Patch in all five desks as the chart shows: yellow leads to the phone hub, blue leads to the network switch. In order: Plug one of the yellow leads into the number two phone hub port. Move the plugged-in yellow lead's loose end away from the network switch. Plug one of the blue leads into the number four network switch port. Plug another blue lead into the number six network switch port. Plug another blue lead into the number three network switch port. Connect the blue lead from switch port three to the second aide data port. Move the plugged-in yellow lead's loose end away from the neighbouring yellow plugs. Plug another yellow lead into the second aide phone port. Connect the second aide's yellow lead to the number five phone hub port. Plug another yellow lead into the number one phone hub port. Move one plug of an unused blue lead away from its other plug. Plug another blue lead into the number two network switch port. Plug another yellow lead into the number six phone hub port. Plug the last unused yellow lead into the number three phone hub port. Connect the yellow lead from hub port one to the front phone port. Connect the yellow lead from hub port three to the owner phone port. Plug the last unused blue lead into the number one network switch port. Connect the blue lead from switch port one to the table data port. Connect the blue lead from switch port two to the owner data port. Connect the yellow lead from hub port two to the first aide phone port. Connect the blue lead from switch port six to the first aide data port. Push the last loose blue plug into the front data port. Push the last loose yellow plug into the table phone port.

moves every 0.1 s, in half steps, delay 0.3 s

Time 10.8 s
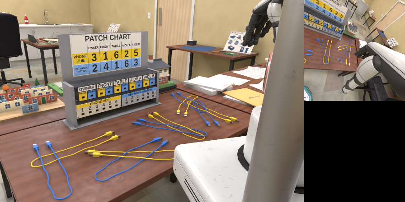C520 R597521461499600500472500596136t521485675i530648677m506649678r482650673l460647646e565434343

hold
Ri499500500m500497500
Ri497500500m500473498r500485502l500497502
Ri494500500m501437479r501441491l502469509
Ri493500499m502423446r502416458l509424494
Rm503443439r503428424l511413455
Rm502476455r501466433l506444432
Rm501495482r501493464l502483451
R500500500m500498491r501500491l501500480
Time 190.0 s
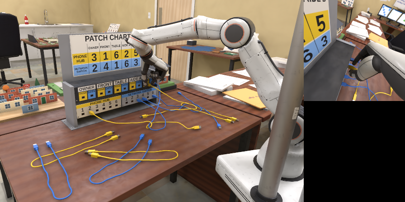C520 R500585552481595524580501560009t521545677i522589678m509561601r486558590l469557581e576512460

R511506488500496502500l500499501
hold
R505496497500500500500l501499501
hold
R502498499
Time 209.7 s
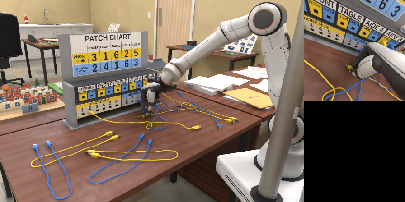C520 R495618527482598491450499586000t521550677i523579678m509563599r486558588l470557579e595501453

R503476497498500500500i501493498m500499501
R502468499r500500501
R500476500t501504499i501497499r500500501
Rt501505499i501496499
Rt500501501i500499501m500500506r500499505l501499505
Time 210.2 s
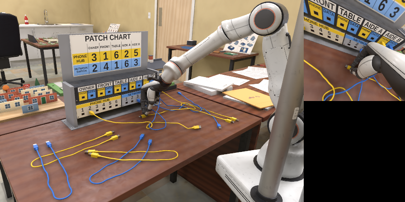C520 R495614527483598490450500587000t521556675i524574677m509562600r486558588l470557580e597500451

R502498499
Rt500502501i500497500
Rt500496500i499506500
R502496500t500491500i498513500
Rt500485500i498520501
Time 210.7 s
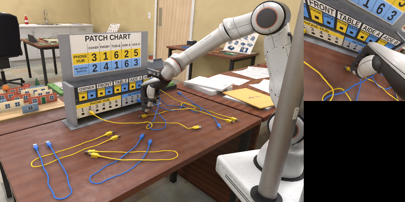C520 R495613526483598490450500586000t521556677i523575678m509561606r486557593l470556585e597500451

Rt500483500i499518500
R500494498
R500484498
R502474499
R502470499
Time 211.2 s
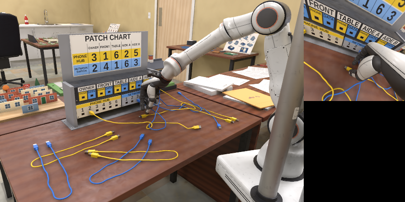C520 R495613527483598490450500586017t521540677i522594679m509562606r486557594l470556585e597500451

R502472500i499500500
hold
hold
hold
R502498499
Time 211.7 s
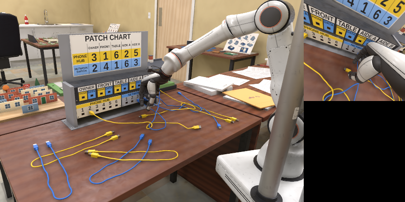C520 R495607527483598490450500586022t521536677i522597678m509562606r486557594l470556585e599499449

R502500499
R505508497
R507516498500498500500
R507518498500496500500
R507514498
R505508497
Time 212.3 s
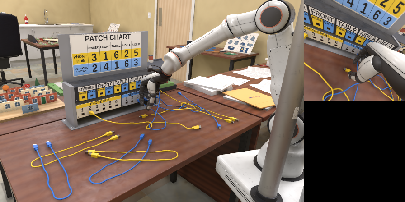C520 R496608526483598490449500586022t521536677i521597678m509562606r486557594l470556585e599499450

R505504497
hold
R502500499
hold
hold
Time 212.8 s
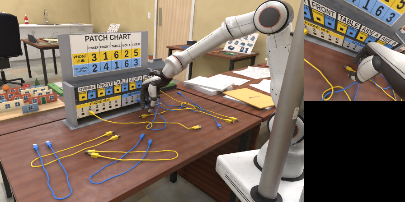C520 R497612526483598490448500585022t521536677i521597678m509562606r486557594l470556585e599499450

R495502497504498491500t500504500i500496500
R487504493511500482500t500501500i500498500m500500499l500500499
R482506491514500479500t500501500i500498500l500499500
R481506493514500479500t500501500i500498500
R483508494514502479500m500500499r500500499l500500499
R485508494514502479500t500501500i500499500m500500501r500500501l500501500
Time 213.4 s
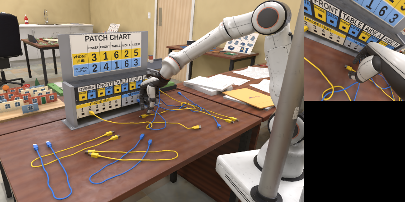C520 R495613525494600496448501585020t521537677i522595678m509562605r486557593l470556584e595501450

R491504496510500486500t500501500i500498500m500500499r500500499l500501499
Rt500502500i500499500m500500501r500500501l501500501
R502498499
hold
hold
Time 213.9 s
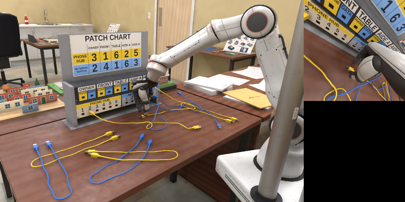C520 R492615525508600505449500586017t522539677i522593678m509561604r486557593l470556584e588503451

R502502500
R502506500
R502508499
R500508498
R500508498
R502508499
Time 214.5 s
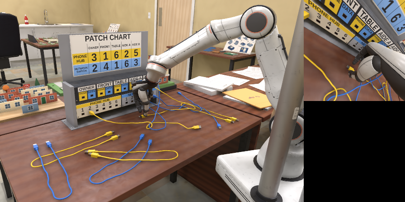C520 R492616525508600505449500586015t522540677i522593678m509561605r486557594l470555585e587503451

R502506499
R502508499
R502508499
R502508500
R502498499i499500500
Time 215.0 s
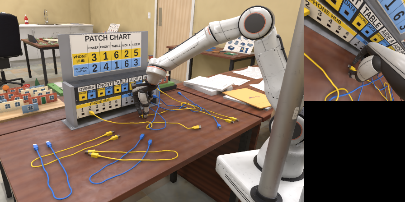C520 R492619525508600505449500586015t522540677i522593678m509561605r486557594l470555585e586504452

Ri499501500
hold
hold
hold
hold
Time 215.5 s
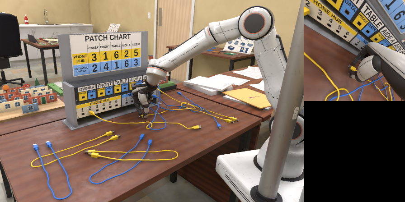C520 R492619525508600505449500586016t522540677i521592678m509561605r486557594l470555585e586504451

R502500500t500505500i501495500
R502502500
Rt500505500i501495500
Rt499504500i500494500
Rt499504500i500494500
Rt500504500i501493500
R503506497t500504500i501492499
R503508497t500504500i501492499
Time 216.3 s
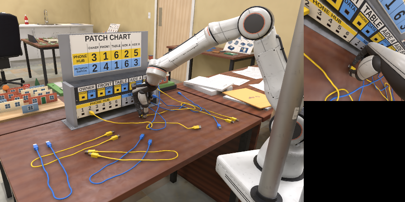C520 R492619525508600505449500586007t521546677i522588679m509561605r486557594l470555585e586504452

Rt500505500i501492499
R505508497t501503499i501494498r500500499l500500499
Rt501508497i502489496m500500496r500501497l500500497
R505510497499500498500t502513495i503485494m500499495r500500496l501500496
Rr500500496l501501496
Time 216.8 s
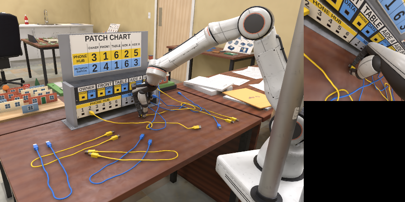C520 R491618525507600506449499586001t521550677i522583679m509561605r486557594l470555585e586504452

Rt501514496i502485495m500500495r500500496l501501496
R503506495t501513496m500500495r500500496l501501496
R504502493r500500496
R500496490498498500500m500500496r500501496l500501497
R494494484500494500500m500500496r499501496l500501497
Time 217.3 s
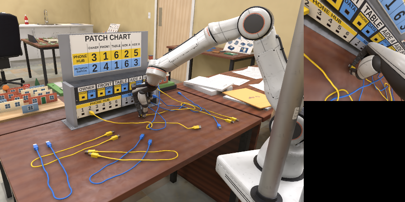C520 R492619525508600506449499586000t521551676i523581678m509561599r486557588l470556579e586504452

R486492480500492500500
R483492475500490500500m500500496r499501497l500501497
R483496475500490500500
R485498476500492500500m500501497r500502498l500501498
R488500481
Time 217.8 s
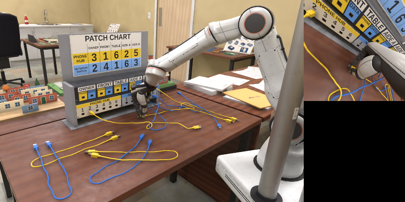C520 R489618521508599506444500583000t521551676i523581678m509562593r486558582l470558575e586504450

R493502488498498501500m500502498r500502498l500501499
R497504495498498501500
hold
hold
Rt502511497i502488496r500501500
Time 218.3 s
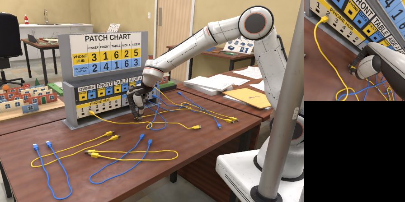C520 R486618517508600506441500581000t521551676i523581678m509563590r486560580l469559572e585504450

Rt501505499i501495499
Rt500499500i500501500r500499500
Rt500499500r500499500
Rt500498500i500502500
Rt500498500i499502500
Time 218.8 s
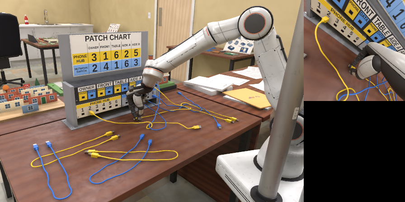C520 R486619517508600505441500580002t521550677i523582679m509564589r486561580l469560572e585504450

Rt500496500i499505500m500500501l500500501
Rt500491500i498512499m500500503r500499502l500499502
Rt500489500i499514500m500498510r500498509l501497507
Ri499510500m500499506r500498507l502495507
Ri500504500m499499510l501498507
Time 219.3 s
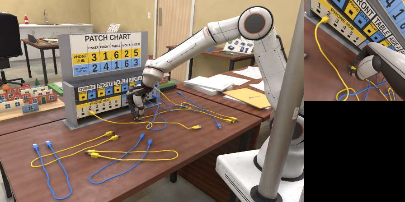C520 R486619517508600505441500580010t521544677i522587678m510564590r486559580l468559573e585504450

Rm499500508r500500503l500500504
Rl500501504
Rr500500503
Rm500500502r500500503
R506492501497500505500r500500503l501499501
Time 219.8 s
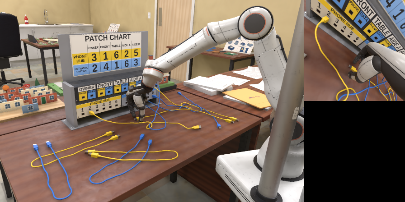C520 R486619517508600505441500580023t521536677i521598678m509562604r486558590l469556583e585504450

R511486505493500513500r500500503
R515482508490500516500
R513482507488500516500
R513482505488500516500
R515482508488500516500
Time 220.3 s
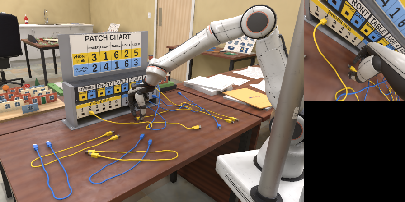C520 R487617517501600501440500580023t521536677i521598678m509562605r486557593l470555584e589502450

R515484508488500516500
R515484508488502516500
R511488505493502511500
hold
R500498500500500502500
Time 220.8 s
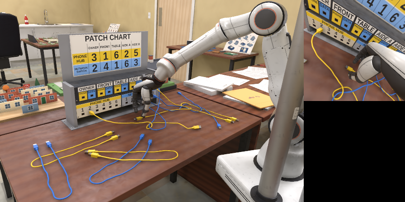C520 R489613518486598489440500580023t521536677i521598678m509562605r486557594l470555584e596500450

hold
hold
Rt501502500i500499500
R500502498t501504500i500495500
R500506498500502500500
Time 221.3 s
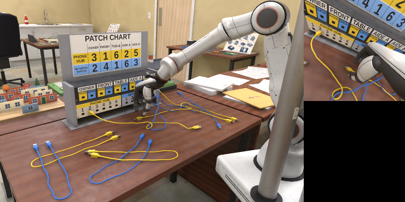C520 R489612519484598488441500580023t521536677i521598678m509562605r486557594l470555584e596500450

R498508500500504500500t500501500i500499500
R498508500500504500500t500501500i500499500m500500499r499500499
R498508500500504500500i500499500m500501500r499500500
R500508498m500500499r500500499
R502508499i500498500m500500499r500500499l500501499
R502508499m500500501r500500501l500501500
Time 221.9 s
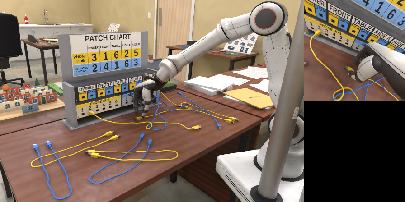C520 R489615519484598489443500582017t522539677i522594678m509562605r486557593l470555584e595501451

R502508500l500500501
R502508499
R502506499i499500500
R502506499
R502508500
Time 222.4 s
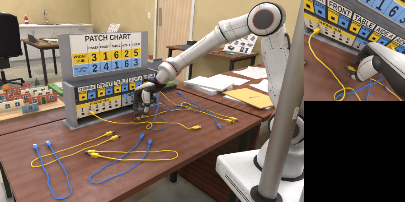C520 R488617519484598489443500582016t522540677i522593678m509562605r486557594l470556585e594501451

R502508500
R502506499
R502498499
hold
hold
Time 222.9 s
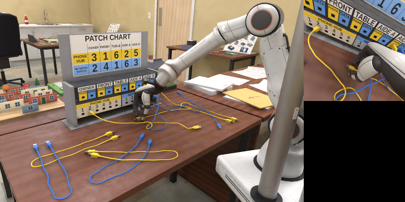C520 R489619519484598489443500582016t522540677i521593678m509562606r486557594l469555585e593502452

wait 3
R501500502t500505500i501494500
R501500504
R501502504i501494500
R501504502t499505500i500494500
Ri500494500
R502506500t499506500i500494500
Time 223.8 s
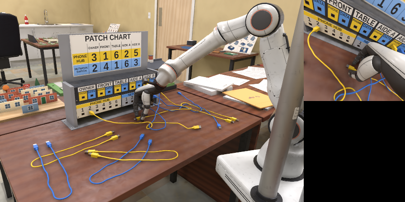C520 R488619519484598489443500582010t522543677i522587678m509562606r486557594l469555585e593502452

R502508500500502500500t500507500i501494500
R502508500500506502500t500508499i501494500
R502512500t500509499i501494500
R502516500t500508498i500496499
Rt501514497i502490497m500500497r500500497l501501497
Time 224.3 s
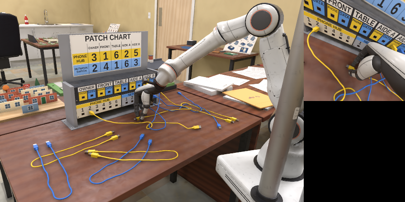C520 R488619519483598489445500584004t521546678i523579679m509562606r486557594l469555585e592502452

Rt501519494i502484494m500499495r500500496l501501496
Rt502521494i503483494r500500496
Rm500500495r500500496l501501496
R504514501t502524493i503480492m500500495r500500496
R504504501t504536487i506468486r500501496l501501497
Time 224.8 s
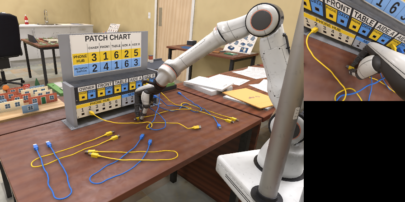C520 R488619519483598488445500584001t521547678i523578679m509562602r486557591l470556582e592502452

R502492500t505544482i508460480m500500496r500501496l500501497
R501478502502500500500t505544481m500500496r500501496l500501497
R501468502t505540483i508461481m500500496r500501496l500501497
R502476500t504533488i506468486m500500496r500501496l500501497
R502490499t503526491i504475490m500501496r500501496l500501497
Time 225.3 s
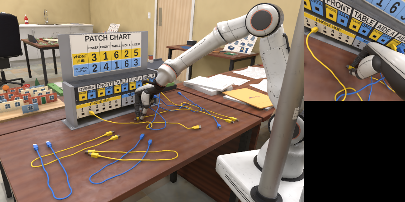C520 R488618519483598489446501584000t521549677i523578679m509562595r486558585l470558577e593501451

Rt503522493i504478492m500501496l500501497
Ri504478492m500501497r499502498l500501498
R500496498m500502498
R499482498
R498466493500502500500
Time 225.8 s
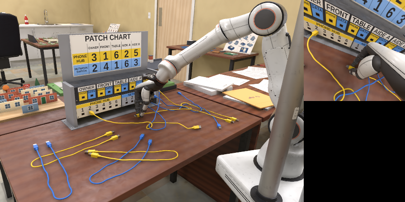C520 R488614519483598489446500584000t520549677i523579679m509563589r486559580l469560572e594501450

R494462484500514500500t504524492i504475490m500500501r500501500
R491468477500526500500t503522493i503477491
R488472474498536500500t504526491i504473489
R488474474498544500500t505530489i506470487
R489476477500546498500t505534488i506466485
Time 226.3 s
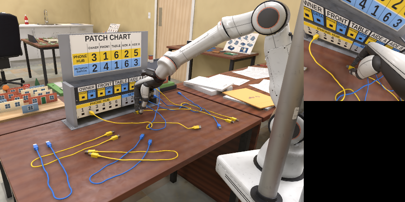C520 R487608517482598490452500588001t520549677i523579679m509564588r486561579l469560572e596499447

R489478477502546499500t505537485i507463482
R489480479500548498500t506541483i508460480
R489484479500548498500t506542482i507458478
R487486476500546498500t507542482
R487488476499546498500i508459479
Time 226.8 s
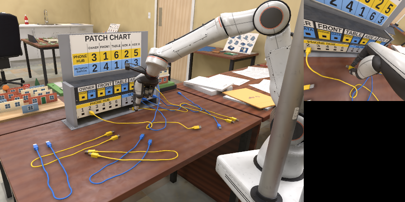C520 R483601511479598499496500600000t520550677i524578679m509564589r486561579l469560572e592500443

R487488476498546500500
R487490476500546498500
R486490474500548498500
R484492471499548498500
R482494471498546500500t509542482
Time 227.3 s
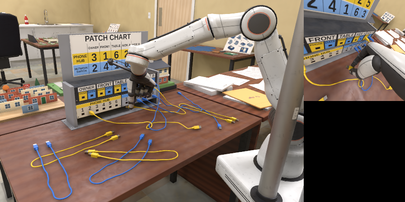C520 R480597505481598508539500592000t519550677i523578679m509564589r486561579l469560572e579506443

R479498470498544500500
R475506477498538500500
R472514487500526498500
R479520501500514498500
R487520509
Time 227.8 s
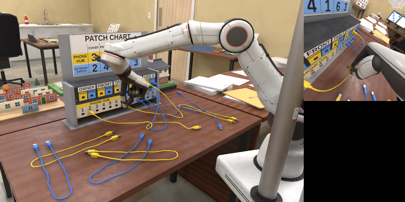C520 R474596498486598515573500568000t519550677i523578679m509564589r486561579l469560572e562518443

R496510509
R499502504
Rt509536486i507465484m500500499r499501499
Rt508529490i505472488m500501498r499502498l500500499
R500500500500500502500t507522493i504479492
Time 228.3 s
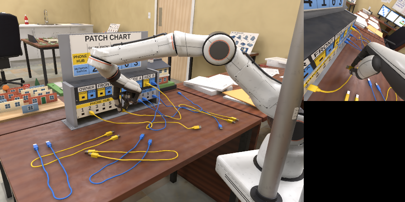C520 R471600499488598516577499563000t519550677i523578679m509564589r486561579l469560572e556524445

R491506510501504502500t506519495i503482494m500500499r500500499
R482512524501510502500t505518495i501483494m500499501l501500501
R475518535503516505500t505517495i501483494r500499501
R472520538504518507500
R473514534505514505500t505519494i503480492l501499501
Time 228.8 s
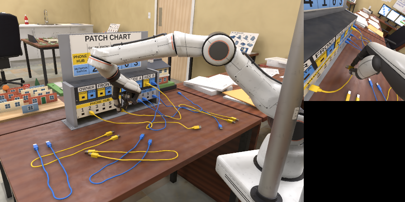C520 R468601502487598517580500561001t521549678i524579680m509565587r485562578l468560571e553528446

R479506528503506503500t504521494i503478492
R485500521t504523492i504477491
R490498514t504522493i504479492
Rt503514496i502485495
hold
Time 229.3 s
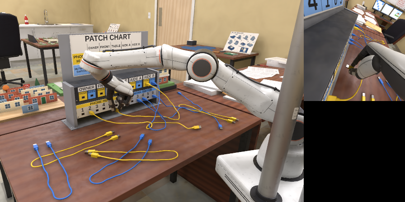C520 R462605510486597521585501552001t522549678i523579679m509564588r486561579l469559572e545542451

hold
hold
hold
hold
hold
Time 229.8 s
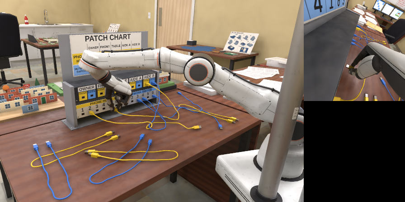C520 R460605512486597521585501553002t522549678i523579679m509564588r486561579l469559572e544543451

hold
R502498500500502500500
hold
hold
hold
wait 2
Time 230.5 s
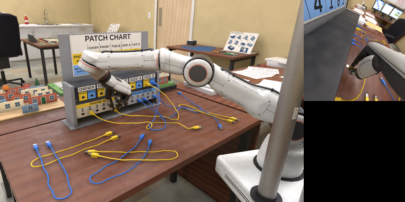C520 R460605512486597521586501552002t522549678i523579679m509564588r486561579l469559572e544544452

R495498503500488500500
R489498510500480500500
R491498510500486502500t502515496i503484495m500500501
R494498507t502517495i503481493
R497496505t502515496i503483494
R497496503t502514496i502485495
R500498502
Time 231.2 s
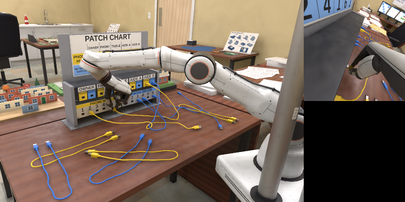C520 R458605514484597519580502560002t522549678i523579679m509564589r486561579l469559572e545542452

R500498500
hold
R502498500
Rt503516496i503483494
Rt503519495i503480493
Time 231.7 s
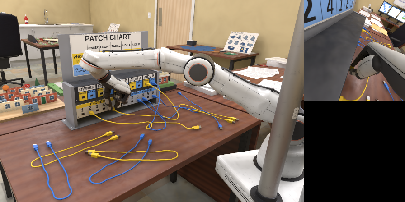C520 R457605515484597519580502560002t521549678i523579679m509564589r486561579l469559572e544544452

Rt504523493i504476491
R500498502500504500500t505530489i506469487
R497498505500506500500t505533488i506466485
R496500507502506500500
R496498507502506500500t506533488
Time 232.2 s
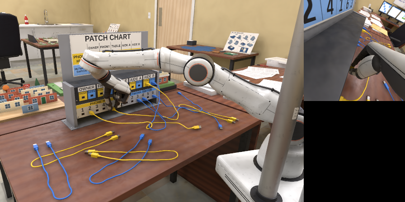C520 R457605515484597519581502559001t521549678i523578679m509564589r486561579l469559572e543545452

R500500502507504504500
R502502499512502509500
R503500495513500514500
R503500495513500514500
R503500497510500509500
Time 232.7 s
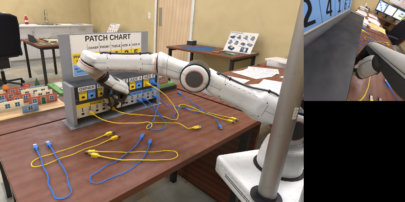C520 R456605516482595525583501555000t520550677i524579679m509564589r486561579l469559572e543546452

hold
hold
R502498499t506528490i504471487
R507498498t503512497i501487496
Rt500499500i501500500
